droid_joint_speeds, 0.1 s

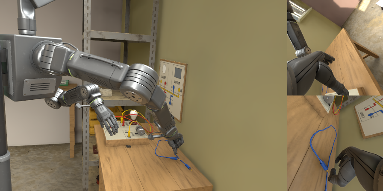R joints 74 71 -114 91 30 -17 29, 520 -434 37, 22 -35 -91, 85 53 -1, 9, tips 14 24 90, 15 55 91, 6 36 62, -8 34 55, -18 32 50. L joints 36 5 -73 111 32 -72 -20, 323 -171 109, 33 -6 -94, 18 98 0, 81, tips 13 10 103, 18 -89 104, 3 -90 105, -11 -90 102, -24 -88 86. Torso joints 773. Base. Camera -267 -942 492, 71 67 -21, 69 -72 7

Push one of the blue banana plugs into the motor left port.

[-0.62, -0.05, 0.53, 0.15, -1.14, -0.50, 0.67, 0.89, 0.000, 0.000, 0.000, 0.000, 0.000, 0.000, 0.000, 0.000, 0.000, 0.000, 0.000, 0.000, 0.000, 0.000, 0.000, 0.00, 0.00, 0.00, 0.00, 0.00, 0.00, 0.00, 0.00, 0.000, 0.000, 0.000, 0.000, 0.000, 0.000, 0.000, 0.000, 0.000, 0.000, 0.000, 0.000, 0.000, 0.000, 0.000, 0.000, 0.000, 0.000, 0.00]
